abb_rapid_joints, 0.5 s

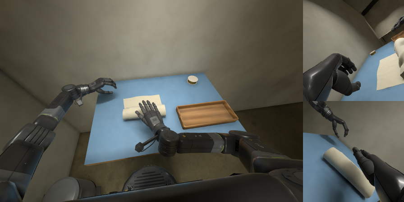R joints 33 33 -79 130 -21 -80 72, 365 -22 83, 42 12 -90, 87 24 44, 28, tips 58 103 74, 27 142 99, 4 151 105, -18 143 99, -40 122 87. L joints 52 30 -46 41 139 -66 -98, 606 179 102, 24 -67 -71, -28 65 -71, 31, tips 15 -24 124, 21 -70 125, 4 -70 125, -13 -69 121, -27 -72 109. Torso joints 348. Base. Head -7 50. Camera 72 -8 614, 62 -8 -78, -12 -99 0
T_ROB_R: MoveAbsJ [32.9,32.7,-79.1,130.5,-20.8,-79.6,71.5], vmax, fine, tool0;
T_ROB_R: g_MoveTo 28.3;
T_ROB_R: Set_thumb [58.3,103.1,73.7];
T_ROB_R: Set_index [26.8,142.0,98.8];
T_ROB_R: Set_middle [4.3,150.9,104.9];
T_ROB_R: Set_ring [-17.6,143.0,99.5];
T_ROB_R: Set_little [-39.6,121.6,86.9];
T_ROB_L: MoveAbsJ [52.0,30.1,-46.3,41.2,139.3,-65.7,-97.6], vmax, fine, tool0;
T_ROB_L: g_MoveTo 30.7;
T_ROB_L: Set_thumb [15.1,-23.9,124.2];
T_ROB_L: Set_index [21.1,-69.5,125.0];
T_ROB_L: Set_middle [3.9,-69.7,125.3];
T_ROB_L: Set_ring [-12.8,-69.4,121.2];
T_ROB_L: Set_little [-27.4,-71.9,109.2];
Set_torso [347.8];
Set_base [0.0,0.0,0.0];
Set_head [-6.8,50.5];

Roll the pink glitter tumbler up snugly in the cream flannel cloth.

T_ROB_R: MoveAbsJ [29.9,32.5,-80.5,122.0,-25.7,-72.0,76.0], vmax, fine, tool0;
T_ROB_R: g_MoveTo 29.3;
T_ROB_R: Set_thumb [55.4,104.1,74.2];
T_ROB_R: Set_index [26.6,144.7,95.9];
T_ROB_R: Set_middle [4.0,153.0,101.5];
T_ROB_R: Set_ring [-17.8,144.7,97.7];
T_ROB_R: Set_little [-39.8,122.6,84.7];
T_ROB_L: MoveAbsJ [52.0,30.1,-46.3,41.1,139.3,-65.8,-97.6], vmax, fine, tool0;
T_ROB_L: g_MoveTo 30.5;
T_ROB_L: Set_thumb [15.1,-24.0,124.2];
T_ROB_L: Set_index [20.7,-69.9,124.9];
T_ROB_L: Set_ring [-13.0,-69.6,121.8];
T_ROB_L: Set_little [-27.9,-72.2,108.8];
Set_head [-6.9,50.4];
